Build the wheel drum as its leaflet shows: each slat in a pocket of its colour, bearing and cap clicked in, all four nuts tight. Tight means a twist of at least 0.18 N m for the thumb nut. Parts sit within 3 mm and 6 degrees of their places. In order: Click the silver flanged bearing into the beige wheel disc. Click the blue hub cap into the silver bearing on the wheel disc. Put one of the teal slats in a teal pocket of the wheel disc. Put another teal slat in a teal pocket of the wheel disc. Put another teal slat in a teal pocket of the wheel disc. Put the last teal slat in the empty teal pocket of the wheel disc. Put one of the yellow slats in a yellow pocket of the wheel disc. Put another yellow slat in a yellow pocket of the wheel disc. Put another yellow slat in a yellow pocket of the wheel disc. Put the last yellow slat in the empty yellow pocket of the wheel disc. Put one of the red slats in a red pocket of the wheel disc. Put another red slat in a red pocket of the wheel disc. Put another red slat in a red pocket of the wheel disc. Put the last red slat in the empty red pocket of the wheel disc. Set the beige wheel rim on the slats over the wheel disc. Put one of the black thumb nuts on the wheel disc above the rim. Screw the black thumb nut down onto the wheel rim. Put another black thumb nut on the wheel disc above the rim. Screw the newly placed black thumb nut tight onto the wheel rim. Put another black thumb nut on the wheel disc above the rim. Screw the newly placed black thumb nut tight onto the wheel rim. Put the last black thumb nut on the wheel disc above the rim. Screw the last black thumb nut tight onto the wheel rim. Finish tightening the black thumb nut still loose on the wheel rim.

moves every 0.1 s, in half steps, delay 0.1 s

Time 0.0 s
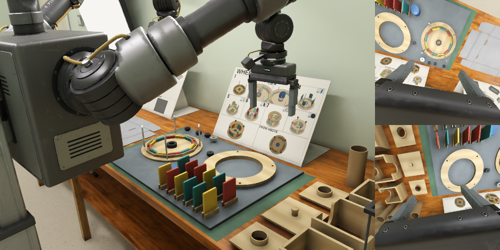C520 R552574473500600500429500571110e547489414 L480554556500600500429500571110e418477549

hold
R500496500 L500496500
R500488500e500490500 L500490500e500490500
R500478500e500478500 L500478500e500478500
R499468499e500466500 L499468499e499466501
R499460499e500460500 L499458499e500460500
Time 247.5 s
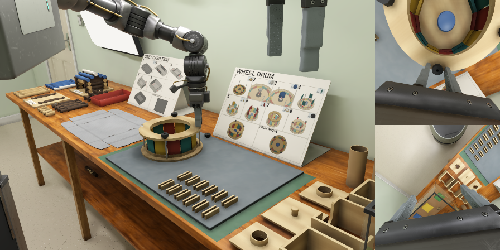C520 R535521370500600500488500599110e494435326 L502609548500600500500500600035e450514565

L499500502500390500500
L499500502500390500500
L500500500500402500500
L501500498500442500500
hold
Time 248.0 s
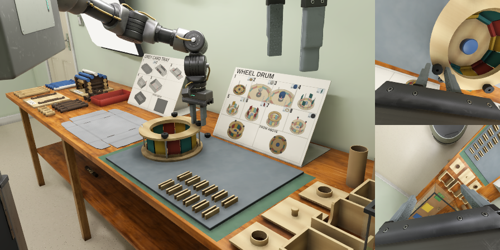C520 R535521370500600500488500599110e494435326 L502609548500600500420500560035e448519563

hold
hold
L500500500500500500465
hold
hold
hold
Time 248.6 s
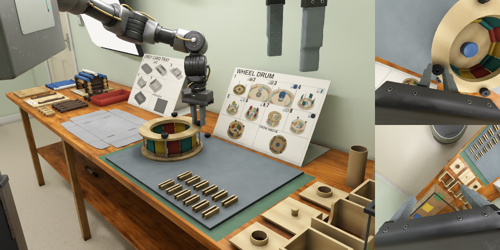C520 R535521370500600500488500599110e494435326 L502609548500600500418500557025e448520563

L500500500500504500500
L500502500500514500500
L500502500500534500500
L500502500500568500500
L500502500500596500500e506482506
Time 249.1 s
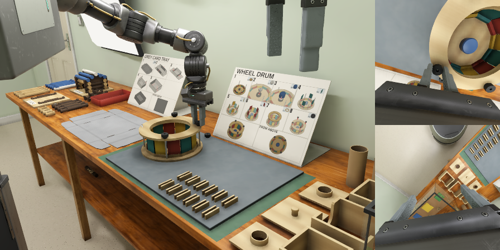C520 R535521370500600500488500599110e494435326 L502609548500600500430500571025e448519563

L500502500500606500500
L500502500500610500500
L500502500500608500500
L500502500500608500500
L500502500500610500500
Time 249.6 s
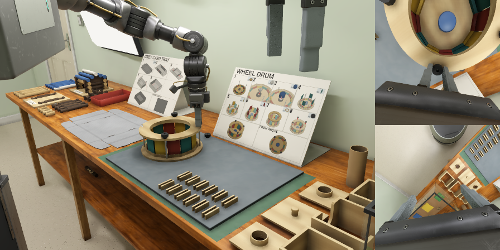C520 R535521370500600500488500599110e494435326 L502609548500600500519499598025e449515564

L500502500499610502500
L500502500499610502500e511480501
L500502500499610502500
L500502500499610502500
L500502500499610502500
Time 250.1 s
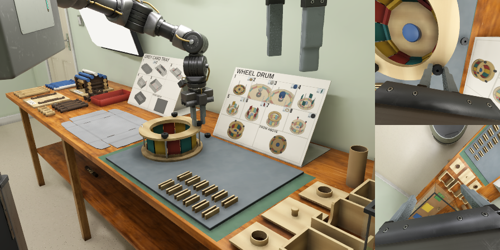C520 R535521370500600500488500599110e494435326 L502609548500600500593500537025e451511565

L500502500499610502500
L500502500500610500500
L500502500500610500500e514480499
L500502500500608500500
L500502500500608500500
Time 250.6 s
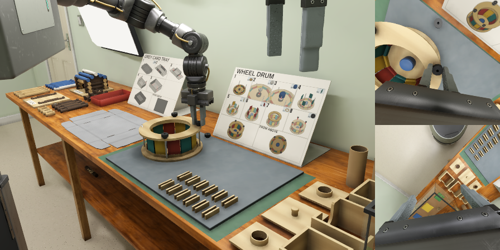C520 R535521370500600500488500599110e494435326 L502609548500600500581500442025e454506565

L500502500500610500500
L500502500500610500500
L500502500500610500500
L500502500500610500500
L500502500500610500500e516478495
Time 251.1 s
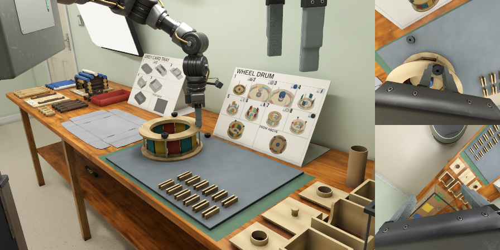C520 R535521370500600500488500599110e494435326 L502609548500600500495500400025e456502565

L500502500500610500500
L500502500500610500500
L500502500500610500500
L500502500500608500500
L500502500500610500500e510492494
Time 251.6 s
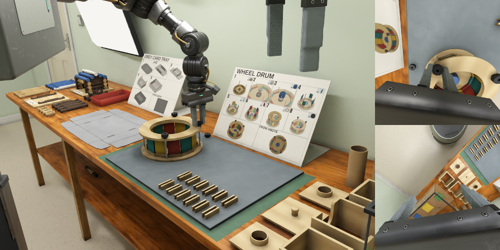C520 R535521370500600500488500599110e494435326 L502609548500600500414500450025e460497564

L500502500500610500500
L500502500500610500500
L500500500500596500510
L500500500500556500509
hold
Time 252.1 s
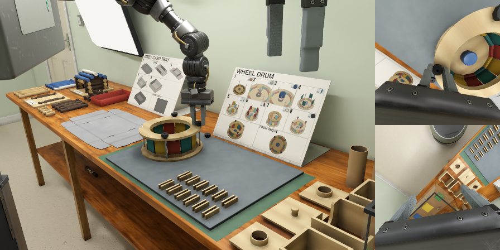C520 R535521370500600500488500599110e494435326 L502609548500600500408500538029e463494562

L500500500
L500500500500494500500
L500498500500482500500
L500498500500460500500
L500498500500426500500
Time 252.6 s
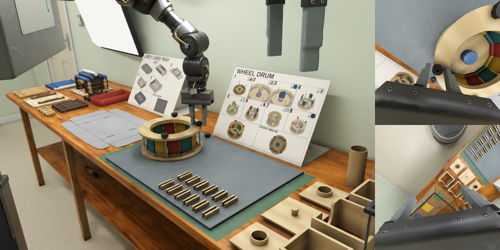C520 R535521370500600500488500599110e494435326 L502609548500600500406500533034e463493562

L500500500500402500500
L499500502500392500500
L497500501502390501500
L500500500502388501500e492514502
L501500498501390498500
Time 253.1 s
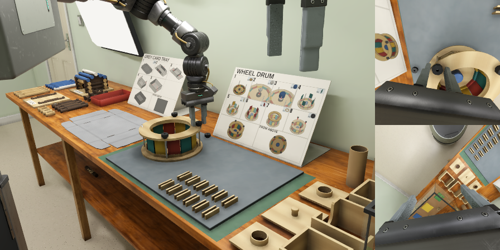C520 R535521370500600500488500599110e494435326 L502609548499600500416500446034e459498564

L500500500501390498500
L498500499500390500500
L500500500500390500500
L500500500500388500500
L500500500500390500500
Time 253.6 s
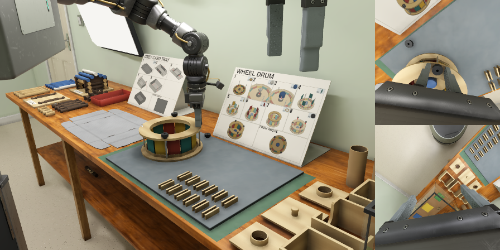C520 R535521370500600500488500599110e494435326 L502609548500600500501500400034e456502565

L500500500500390500500
L500500500500390500500e493512501
L500500500500390500500
L500500500500390500500
L498500499500388500500
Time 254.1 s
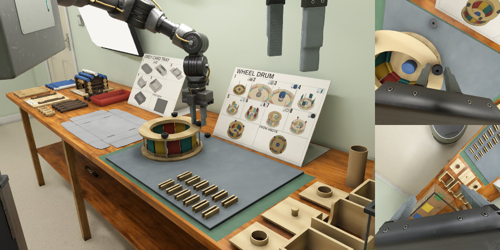C520 R535521370500600500488500599110e494435326 L502609548500600500585500447034e454507565

L500500500500388500500
L500500500500390500500
L500500500500390500500
L499500497500390500500e497512498
L501500498500390500500
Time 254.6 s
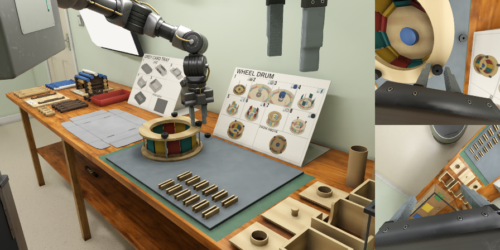C520 R535521370500600500488500599110e494435326 L502609548500600500590500544034e451512565

L500498500500388500500
L497500501499390502500
L500500500500390500500
L500500500500390500500
L500500500500388500500
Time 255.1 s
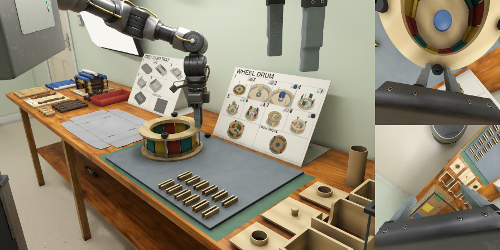C520 R535521370500600500488500599110e494435326 L502609548500600500511500599034e449516564

L500500500500388500500e497510496
L498500499500390500500
L500498500500388500500
L500500500500402500500
L500500500500444500500
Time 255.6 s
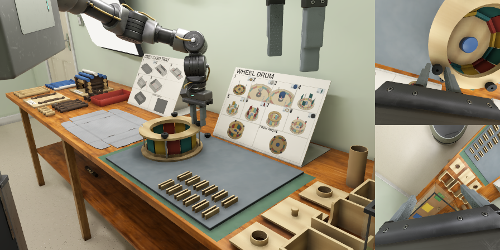C520 R535521370500600500488500599110e494435326 L502609548500600500421500562034e447519563

hold
hold
L498500499500500500466
hold
L500500500
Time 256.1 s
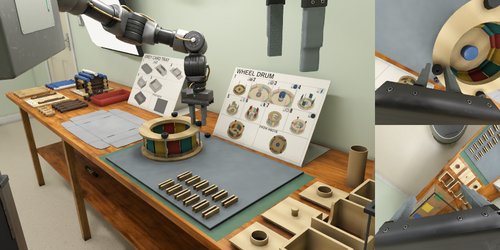C520 R535521370500600500488500599110e494435326 L502609548500600500413500549034e447521563

hold
hold
L500502500500508500500
L500502500500522500500
L500504500500552500500
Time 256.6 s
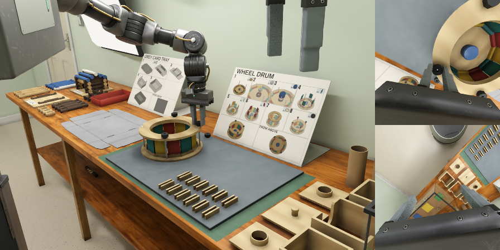C520 R535521370500600500488500599110e494435326 L502609548500600500415500552024e447520563

L500504500500586500500
L500504500500608500500
L500504500500616500500
L500504500500614500500e510480506
L500504500500616500500
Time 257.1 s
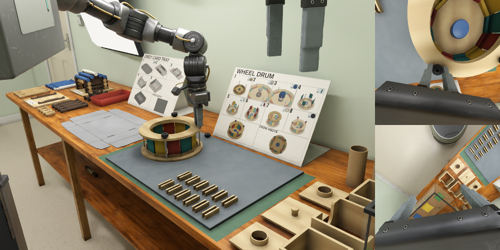C520 R535521370500600500488500599110e494435326 L502609548500600500482500598024e448518564

L500504500500616500500
L500504500500616500500
L500504500500616500500
L500504500500614500500
L500504500500614500500
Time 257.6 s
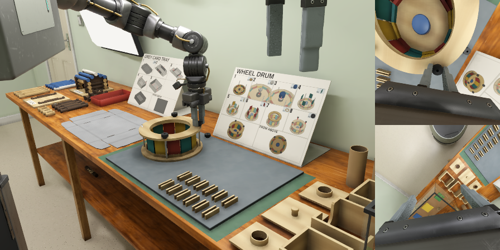C520 R535521370500600500488500599110e494435326 L502609548500600500575500566024e450513565

L500504500500616500500e513480501
L500504500500616500500
L500504500500616500500
L500504500502616501500
L500502500502616501500
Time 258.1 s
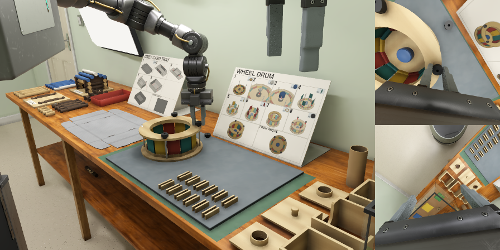C520 R535521370500600500488500599110e494435326 L502609548500600500595499468024e452508565

L500502500500616500500
L500502500499616502500
L500502500500614500500e515478497
L500502500500614500500
L500502500500614500500
